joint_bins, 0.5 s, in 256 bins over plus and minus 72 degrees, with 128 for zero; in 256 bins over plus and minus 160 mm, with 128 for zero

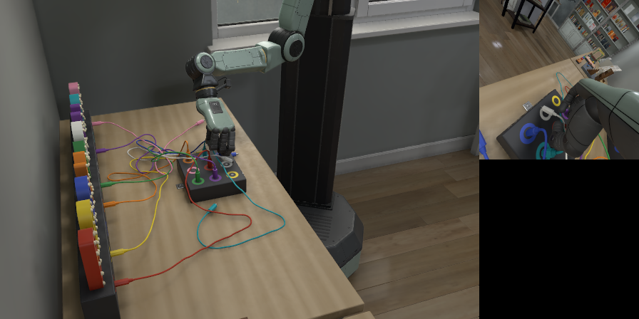R joints 37 11 86 36 -85 -86, 544 -199 90, 12 -11 -99, 68 73 0, 10, tips 22 35 129, 24 77 130, 8 53 90, -14 48 80. Torso joints 767. Base. Camera 1710 186 840, -82 -22 -53, -26 97 -1

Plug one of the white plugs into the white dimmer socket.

124 125 127 126 134 130 22 128 128 128 128 128 128 128 128 128 128 128 128 128 128 128 128
